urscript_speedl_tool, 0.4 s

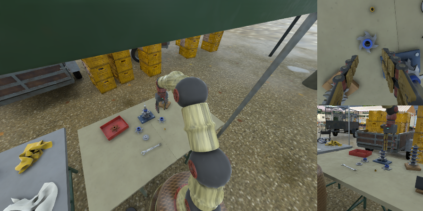R 22 699 643, -1 100 0, -91 -1 -42, 50. Base. Camera 859, 0 71 70, 100 0 0

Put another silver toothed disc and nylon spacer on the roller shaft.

speedl(in_tool([0.015, -0.017, 0.174, 0.00, 0.00, 0.00]), a=5)
rq_move(158)
set_base([0.000, 0.000, 0.000])
